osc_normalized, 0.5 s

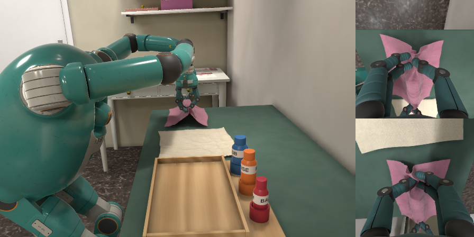R 445 213 853, 1 -1 -100, -100 4 -1, 0, tips 0 -6 143, 12 9 145, -12 8 145. L 449 402 851, 1 -1 -100, 100 -4 1, 0, tips 0 2 143, 12 -17 145, -12 -11 146. Base. Camera 419 -942 1196, -1 95 -32, 100 0 -4

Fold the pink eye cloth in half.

[0.452, 0.002, 0.435, -0.001, -0.277, 0.040, 1.00, 0.000, 0.000, 0.000, 0.000, 0.000, 0.000, 0.000, 0.000, 0.000, 0.435, 0.004, 0.428, -0.013, -0.275, 0.041, 1.00, 0.000, 0.000, 0.000, 0.000, 0.000, 0.000, 0.000, 0.000, 0.000, 0.000, 0.000, 0.000]
